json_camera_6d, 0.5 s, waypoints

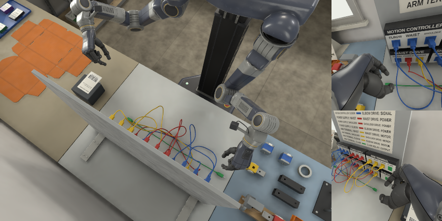R -264 -221 947, 55 59 59, -33 80 -50, 12, tips 15 28 124, 15 66 125, 7 44 75, -9 40 66, -22 40 59. L 240 207 885, -37 31 88, 16 -91 39, 12, tips 15 -28 124, 15 -66 125, 6 -43 74, -10 -41 66, -21 -39 60. Base. Camera 1056, -3 -38 -92
{"right": {"position": [-0.264, -0.221, 0.947], "rotation": [0.771, -0.082, -0.631, -0.325, 0.802, -0.502], "gripper": 0.012, "thumb": [0.015, 0.028, 0.124], "index": [0.015, 0.066, 0.125], "middle": [0.007, 0.044, 0.075], "ring": [-0.009, 0.040, 0.066], "little": [-0.022, 0.040, 0.059]}, "left": {"position": [0.240, 0.207, 0.885], "rotation": [-0.917, -0.279, -0.284, 0.156, -0.909, 0.387], "gripper": 0.012, "thumb": [0.015, -0.028, 0.124], "index": [0.015, -0.066, 0.125], "middle": [0.006, -0.043, 0.074], "ring": [-0.010, -0.041, 0.066], "little": [-0.021, -0.039, 0.060]}, "base": [0.000, 0.000, 0.000]}

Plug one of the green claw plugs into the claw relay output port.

{"right": {"position": [-0.263, -0.221, 0.947], "rotation": [0.771, -0.083, -0.631, -0.325, 0.802, -0.502], "gripper": 0.013, "thumb": [0.015, 0.027, 0.124], "index": [0.015, 0.066, 0.125], "middle": [0.006, 0.044, 0.074], "ring": [-0.009, 0.040, 0.065], "little": [-0.022, 0.040, 0.059]}, "left": {"position": [0.274, 0.271, 0.955], "rotation": [-0.890, -0.405, -0.209, 0.318, -0.880, 0.353], "gripper": 0.012, "thumb": [0.015, -0.028, 0.124], "index": [0.015, -0.067, 0.125], "middle": [0.006, -0.043, 0.074], "ring": [-0.010, -0.041, 0.066], "little": [-0.021, -0.039, 0.060]}, "base": [0.000, 0.000, 0.000]}
